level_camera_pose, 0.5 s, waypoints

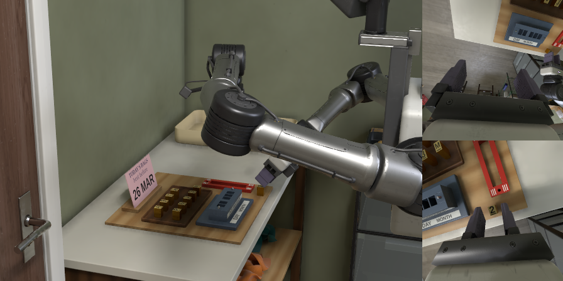R 164 751 1867, -55 80 23, 46 6 89, 34. L 44 518 1574, 0 100 0, 27 0 96, 94. Camera 815, 0 32 95, 100 -1 0
R541688717445580523546506589034 L511629644500600500527500596094

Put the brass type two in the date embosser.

R540688717472593524588515545034
